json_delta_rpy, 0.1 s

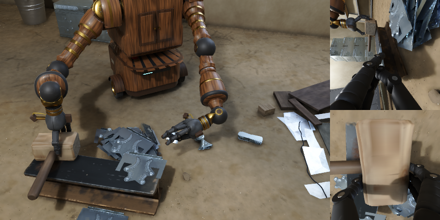R 516 -581 190, -1 -5 -100, -93 36 -1, 90, tips 0 -54 145, 23 55 146, 0 54 147, -23 53 147. L 653 -167 150, -6 -96 -26, 2 26 -97, 0, tips 0 -26 136, 23 -9 156, 0 -34 156, -23 -10 155. Camera 1569 -591 1004, -75 33 -57, 42 91 -2

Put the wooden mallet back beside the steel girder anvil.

{"right": {"position": {"x": -2.3, "y": -5.4, "z": -2.2}, "rotation": {"roll": -0.6, "pitch": 0.4, "yaw": 0.0}, "grip": 0.60}, "left": {"position": {"x": 0.1, "y": 0.1, "z": 0.0}}}
